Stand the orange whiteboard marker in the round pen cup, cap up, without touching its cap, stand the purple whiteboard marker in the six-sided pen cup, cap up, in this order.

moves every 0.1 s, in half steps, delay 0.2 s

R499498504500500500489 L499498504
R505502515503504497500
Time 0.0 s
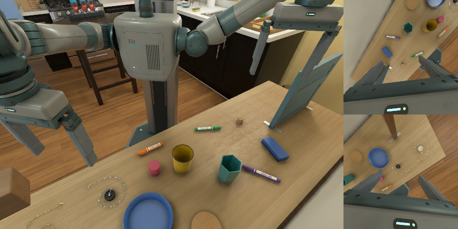C542 R437581307500600500402500521128e393539376 L577560361500600500402500521128e614504437

R515510529509508493488e496500500
R528524551518514487500e483502504
R539536571524520481489e470508506
R549550590531526475500e459528501
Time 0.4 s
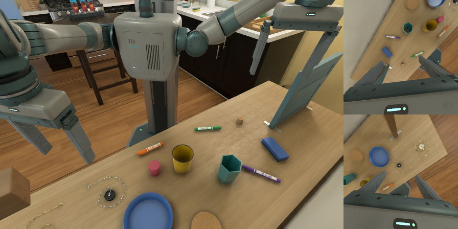C542 R439583310503600504403502524106e392539376 L577560361500600500402500521128e614504437

R558560601536530473488
R562570607539532470500
R564574608542534469489
R564580606542534469500
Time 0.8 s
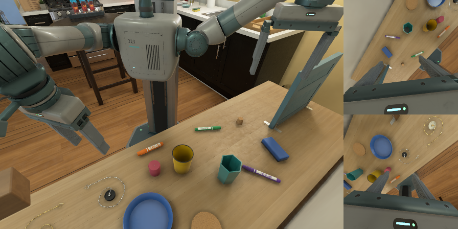C542 R448592324517597519408509539083e384544376 L577560361500600500402500521128e614504437

R561582603542534469489
R561586598542534469500
R559590593542534469489
R556594588542534469500
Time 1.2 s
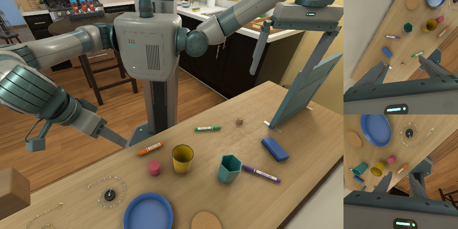C542 R458605339537587534419512558061e374560377 L577560361500600500402500521128e614504437

R554598583540534468500e448630529
R550600577540534468500e452634537
R546604571540534468500e455638545
R541602561539532470500e464636548
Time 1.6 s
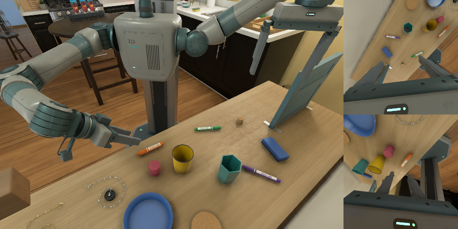C542 R467620352557571542433510574050e366579381 L577560361500600500402500521128e614504437

R534594551537530471500
R526578538530524477500
R519562529522520481500
R513542518515514489500
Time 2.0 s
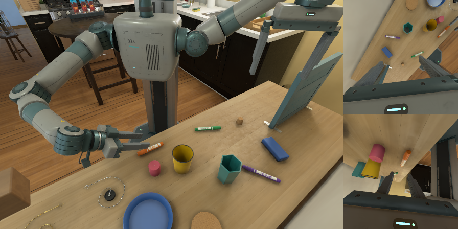C542 R473635360573552544447503585050e360599388 L577560361500600500402500521128e614504437

hold
hold
hold
hold
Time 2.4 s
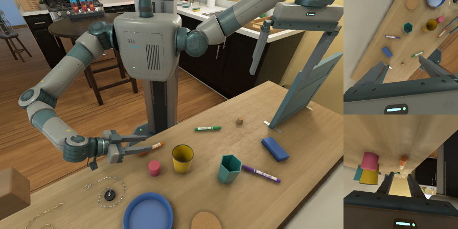C542 R474640362578545543452500588050e359606392 L577560361500600500402500521128e614504437

hold
hold
R499498504
R498498506
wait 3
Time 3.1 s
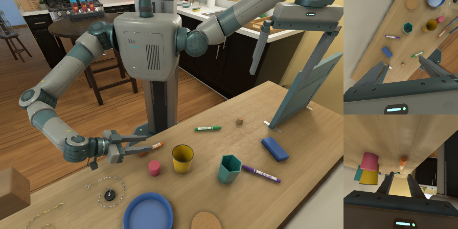C542 R474641363578545543452500588050e359606392 L577561361500600500402500521128e614504437

R499500502501500498496
R508514507
R517530513499500497494
R523542517
R525546518499500497494
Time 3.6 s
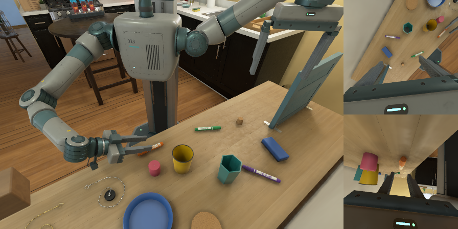C542 R475642363579545543452500588040e360608392 L577560361500600500402500521128e614504437

R522540515500500500500
R518532513
R510518508
hold
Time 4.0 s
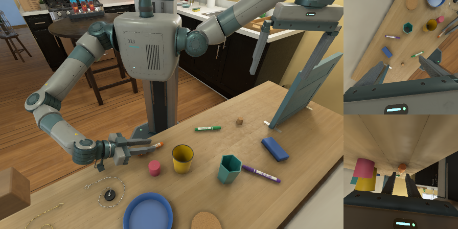C542 R479649365579544543452500588034e362612393 L577560361500600500402500521128e614504437

hold
R499500502500500500466
hold
hold
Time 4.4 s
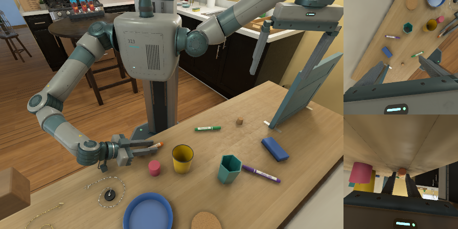C542 R480650366579544543452500588034e363613393 L577560361500600500402500521128e614504437

hold
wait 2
R499486504497498501500
R499472502492494503500
R497456501485488507500
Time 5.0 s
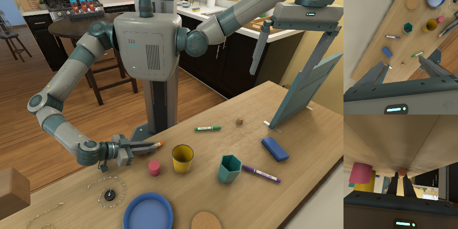C542 R480650366579544543452500588017e363613393 L577561361500600500402500521128e614504437

R500444500478480513500
R501434498469472518500e526408448
R507426494461468524500
R510424491456464526500
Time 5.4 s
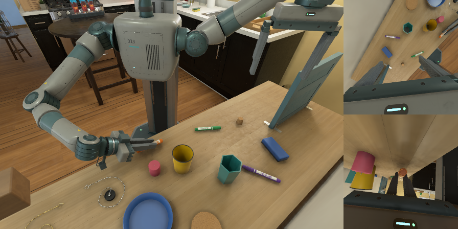C542 R480643366572553544445506583017e364605388 L577560361500600500402500521128e614504437

R516424487455462528500
R520426480456462526500
R526428476456462526500
R532432472456462526500
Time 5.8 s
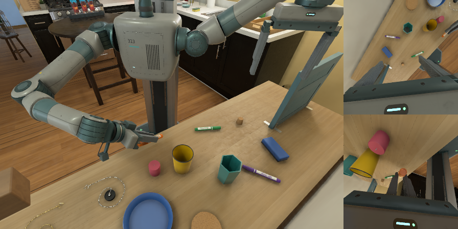C542 R482631364555572542428515568017e373586379 L577561361500600500402500521128e614504437

R537436469455462528500
R543442465455462528500
R549446461453462527500
R553452456453464527500
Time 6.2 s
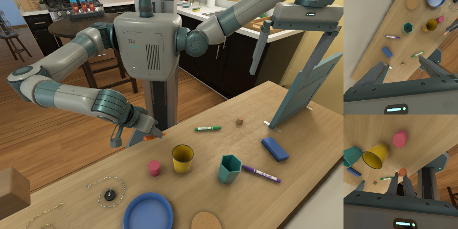C542 R488621358535588533414517547017e387568373 L577561361500600500402500521128e614504437

R558458454453464527500
R562466451454464525500
R564472451456462526500
R558480454458464525500
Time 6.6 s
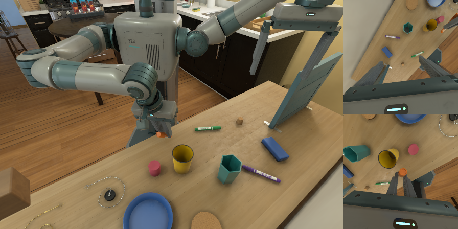C542 R497615351517597515404513525017e406554371 L577560361500600500402500521128e614504437

R552486458462468522500
R543494465468474518500
R533496474476482512500
R521498484485488507500
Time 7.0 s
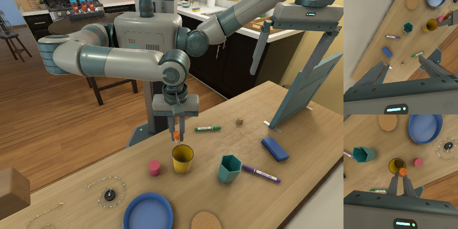C542 R506613344503600496400503505017e422547373 L577561361500600500402500521128e614504437

hold
hold
hold
hold
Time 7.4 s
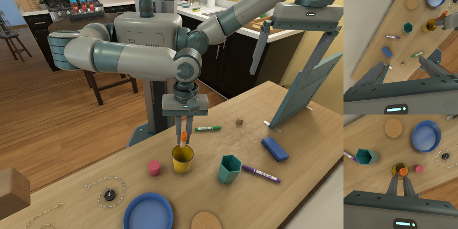C542 R509613342500599490400500500017e427545373 L577560361500600500402500521128e614504437

R501518496496502500500
R503540493491502501500
R503572493e510532495
R501594496
R498606499
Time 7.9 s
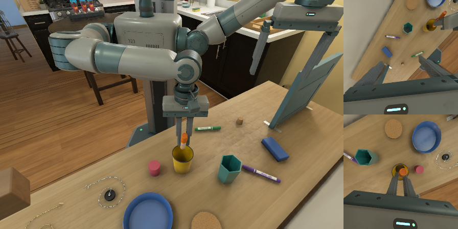C542 R509616341500599487400500501017e427547373 L577560361500600500402500521128e614504437

R497604501498500499500
R497588501
R499570504
R499548504
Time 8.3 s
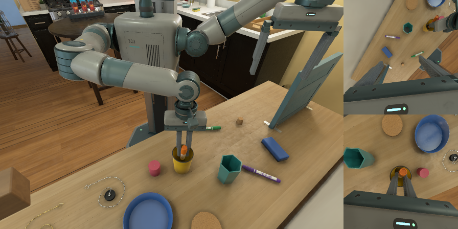C542 R509632340499599486400500501017e428556372 L577561361500600500402500521128e614504437

R499532504
R499516502
hold
hold
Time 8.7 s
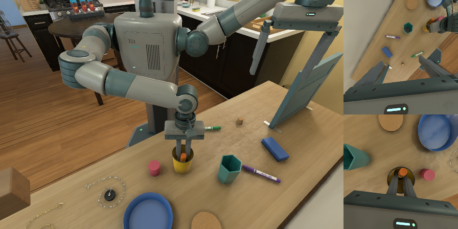C542 R509641340500599486400500501017e428560371 L577560361500600500402500521128e614504437

hold
R497498501500500500510
R497498501500500500506
hold
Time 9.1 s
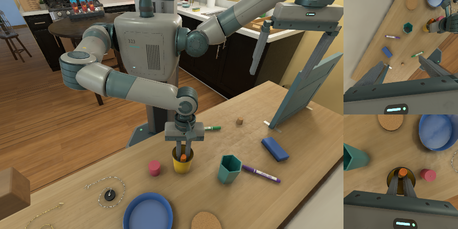C542 R509641340500599486400500501019e428560371 L577560361500600500402500521128e614504437

R499498504
R499496504
R498484506
R500468506
R498444510
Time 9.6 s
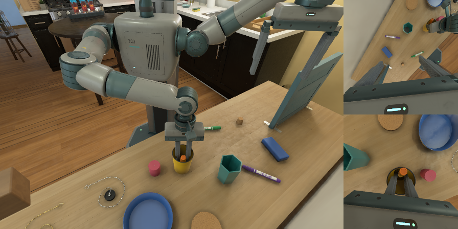C542 R509641340500599486400500501023e428560372 L577561361500600500402500521128e614504437

R499426513
R499410515
R500400517
R498402516
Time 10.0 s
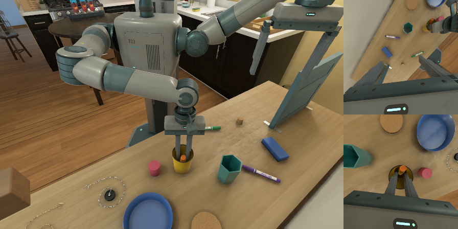C542 R509631342500599486400500501023e427554372 L577561361500600500402500521128e614504437

R500412517
R498438512
hold
R499484504
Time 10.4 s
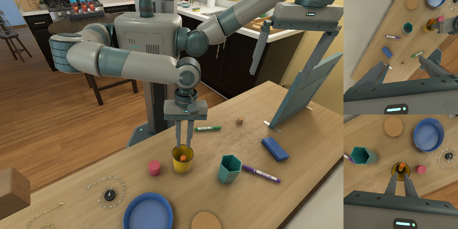C542 R509617344500599485400500501023e427546373 L577560361500600500402500521128e614504437

R499494502
hold
hold
R478498507500500500540
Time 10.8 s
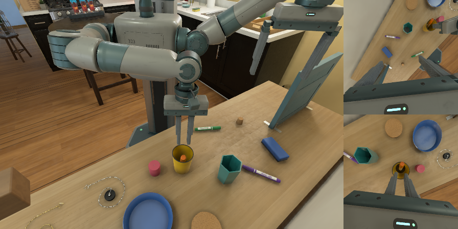C542 R509616344500599486400500501023e427545373 L577561361500600500402500521128e614504437

R455496513500500500540
R423492518500500500531
R399488523
R378482528
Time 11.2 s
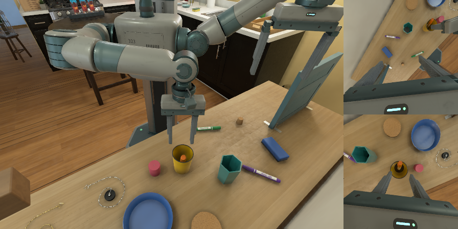C542 R504616345500599486400500501075e421544373 L577561361500600500402500521128e614504437

R366478532
R356472535
R353468536
R352464535e359476534
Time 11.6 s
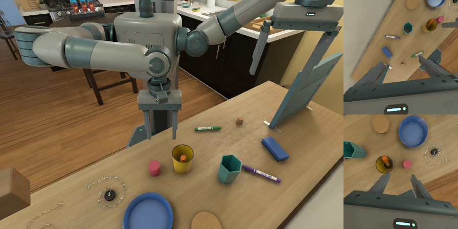C542 R485613349500599485400500501075e401541374 L577560361500600500402500521128e614504437

R352460535e359474543
R352456535
R353454536
R353454536
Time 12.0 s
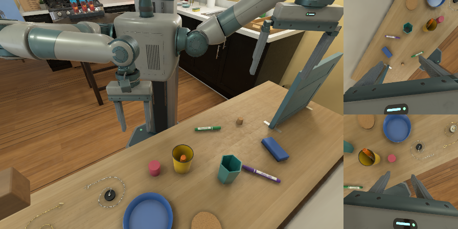C542 R462607354500599485400500501075e378537380 L577560361500600500402500521128e614504437

R354452534
R354452534e373488580
R354452534e377488588
R354454534
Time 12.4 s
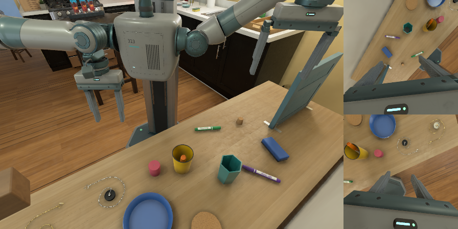C542 R439600359500599485400500501075e357535391 L577560361500600500402500521128e614504437

R356456535
R366464532
R380470529
R403480523
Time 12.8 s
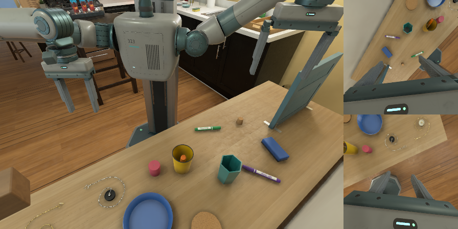C542 R417593364500599485400500501075e339535406 L577560361500600500402500521128e614504437

R426488519e451508554 L499498502
R455494513
hold
hold
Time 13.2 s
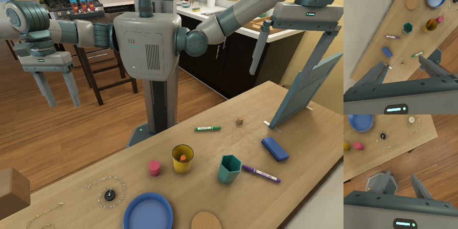C542 R404591367500599485400500501075e330537415 L577560361500600500402500521128e614504437

hold
hold
R499494502 L499494504
R499484504e500488500 L499484504e497484497
R499468502e500472500 L499468504e497468497
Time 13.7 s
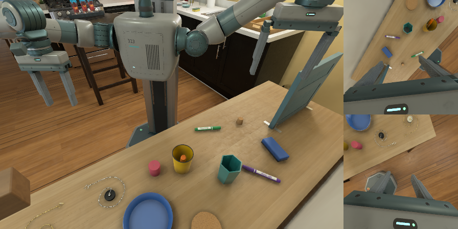C542 R403591367499599486400499501075e329536416 L577560361500600500402500521128e614504437

R499452502e500456500 L499450502e497452497
R499436502e500444500 L499434504e495442496
R499436504e500442500 L499434504e495440496
R499438504e500444500 L499436504e498440495
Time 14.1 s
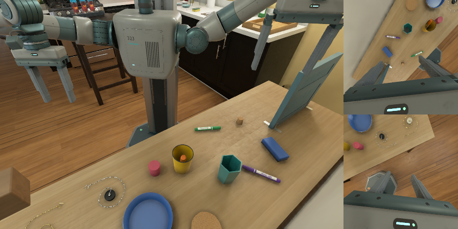C542 R403585367499599486400500501075e329531416 L577554361500600500402500521128e614498437

R499440504e500444500 L497440501e498440495
R499440502e500444500 L497440501e498442495
R499442502e500446500 L499442502e498444495
R499446502e500448500 L499444504e499446497
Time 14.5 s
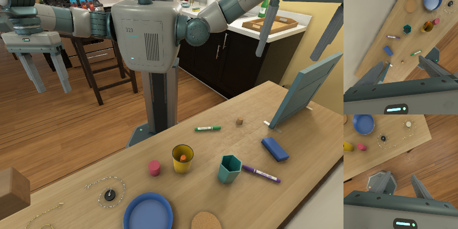C542 R403575367499599486400499501075e329521416 L577544361500600500402500521128e614489437

R499448502e498450499 L499446504e499446497
R499448502e498450499 L499446504e500446496
R499448504e498450499 L499448504e500446496
R499456504e498454499 L499456502e502450494
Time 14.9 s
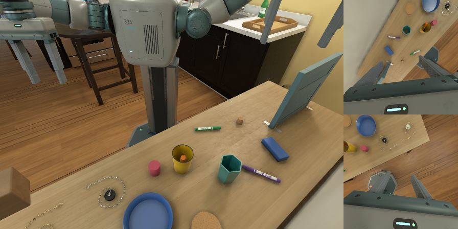C542 R403566367499599486400500501075e329513416 L577536361500600500402500521128e614481437

R499468504e498466499 L499470502e502462494
hold
L499492504
hold
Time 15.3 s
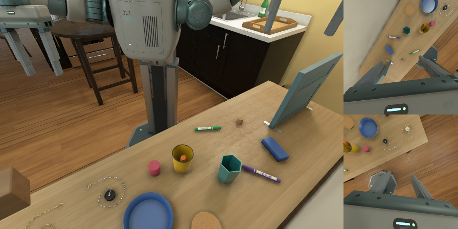C542 R403561367499599486400499501075e329507416 L577531361500600500402500521128e614474437

hold
L500514496501510498491
L499534487502520494481
L500562477504534491500
L500584468504544489491
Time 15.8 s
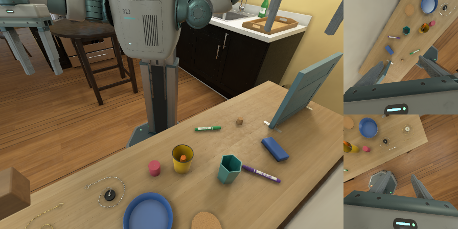C542 R403561367499599486400499501075e329506416 L577531361500600500403500524109e614475436

L501604464505554487500
L502618462506558485491
L504626463506562485500
L502630467506564483491
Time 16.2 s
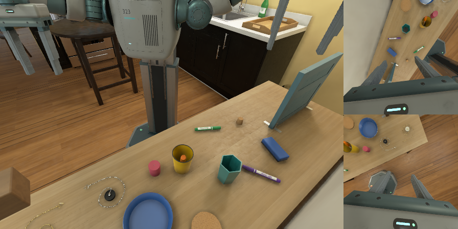C542 R403561367499599486400499501075e329506416 L577545355507600502411505546091e615479426

L501634468506564483500
L501634468506564485490
L501634470506564485500
L503634471506564485491
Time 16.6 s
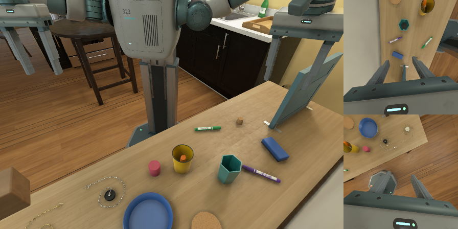C542 R403561367499599486400499501075e329506416 L578566350517598503433510573072e615485415

L502634473506564485500
L501634475506564485491
L500634477506564485500
L500636477506564485496
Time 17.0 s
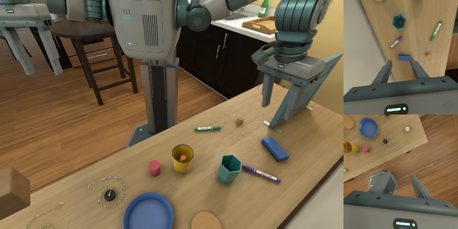C542 R403561367499599486400499501075e329506416 L578588345526597499463510592054e612490403

L500636478506564485500
L501636481506564485500
L501636481506564485500
L500634483506564485500
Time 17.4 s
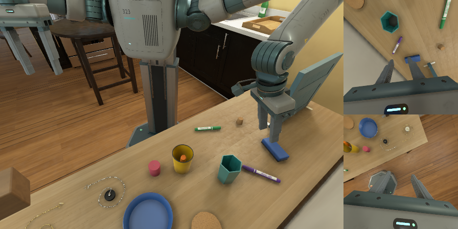C542 R403561367499599486400499501075e329506416 L579609340533594493497508600050e607497390

L499624485505560487500
L499608487505554487500
L499586491504542491500
L498564493503532493500
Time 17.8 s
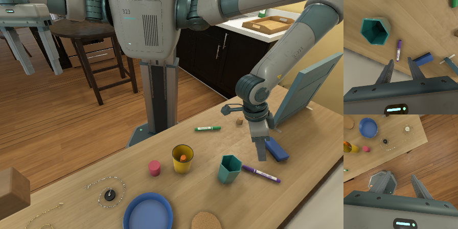C542 R403561367499599486400499501075e329506416 L579630338537592485531503595050e600505378

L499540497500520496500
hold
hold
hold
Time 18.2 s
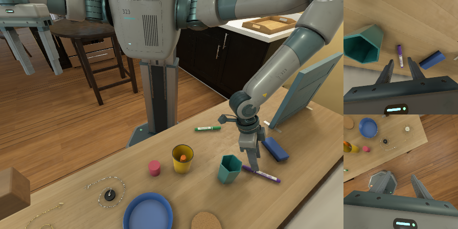C542 R403561367499599486400499501075e329506416 L579641336538590480547500588050e597510373

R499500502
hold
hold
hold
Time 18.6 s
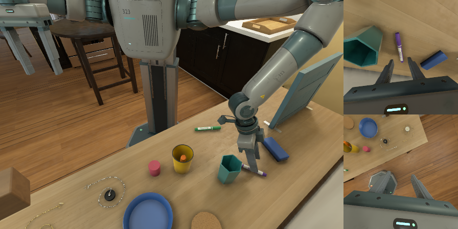C542 R403561367499599486400499501075e329506416 L579641336538590479548500588050e597511373

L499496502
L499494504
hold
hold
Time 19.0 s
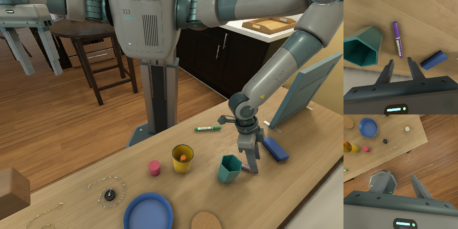C542 R403561367499599486400499501075e329506416 L579641336538590479548500588050e597511373

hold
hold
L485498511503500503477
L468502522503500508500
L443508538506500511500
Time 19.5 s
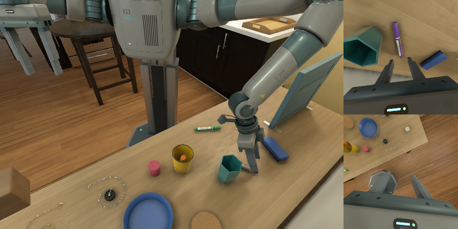C542 R403561367499599486400499501075e329506416 L579641336538590479547500588050e597510373

L426518549508500514500e487518482
L419532550509500516500
L425544544510498514500
L444548530506498511500e453522456
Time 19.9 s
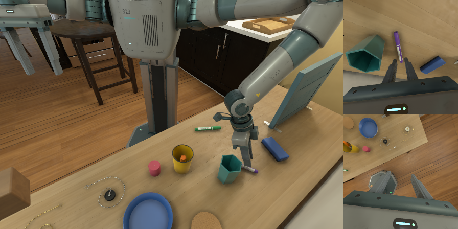C542 R403561367499599486400499501075e329506416 L570643342533593482547500588027e596512371

L463546518503500508500e426500446
L481534510e424488452
L491522507e437486463
hold
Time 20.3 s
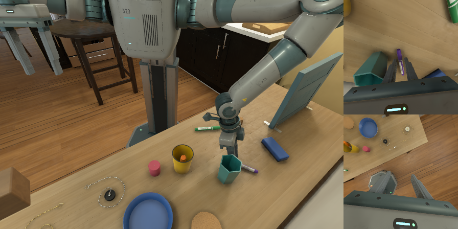C542 R403561367499599486400499501075e329506416 L562650346527595486547500588027e587514364

hold
hold
L499498502500500500473
hold
